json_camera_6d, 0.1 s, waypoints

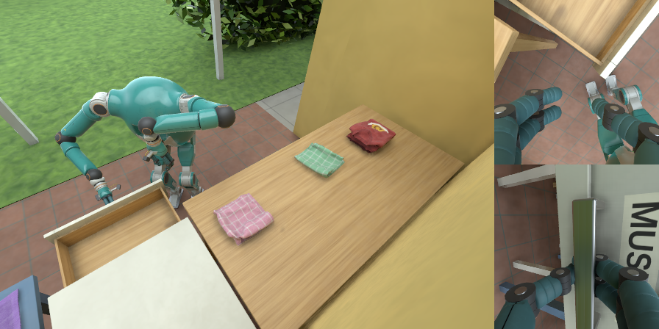R -685 252 1216, 56 82 -10, 30 -31 -90, 0, tips 0 -2 142, 12 3 143, -12 3 142. L -390 2 1080, -2 65 76, -92 -30 23, 32, tips 0 25 145, 12 -24 146, -12 -24 146. Base. Camera 1763, 2 -65 -76
{"right": {"position": [-0.685, 0.252, 1.216], "rotation": [0.773, -0.471, 0.425, 0.304, -0.313, -0.900], "gripper": 0.000, "thumb": [0.000, -0.002, 0.142], "index": [0.012, 0.003, 0.143], "middle": [-0.012, 0.003, 0.142]}, "left": {"position": [-0.390, 0.002, 1.080], "rotation": [-0.380, 0.697, -0.607, -0.925, -0.301, 0.233], "gripper": 0.032, "thumb": [0.000, 0.025, 0.145], "index": [0.012, -0.024, 0.146], "middle": [-0.012, -0.024, 0.146]}, "base": [0.000, 0.000, 0.000]}

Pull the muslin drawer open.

{"right": {"position": [-0.691, 0.243, 1.218], "rotation": [0.766, -0.480, 0.428, 0.301, -0.321, -0.898], "gripper": 0.000, "thumb": [0.000, 0.021, 0.126], "index": [0.012, -0.011, 0.135], "middle": [-0.012, -0.011, 0.135]}, "left": {"position": [-0.391, 0.001, 1.080], "rotation": [-0.380, 0.697, -0.608, -0.925, -0.301, 0.234], "gripper": 0.032, "thumb": [0.000, 0.025, 0.145], "index": [0.012, -0.024, 0.146], "middle": [-0.012, -0.024, 0.146]}, "base": [0.000, 0.000, 0.000]}
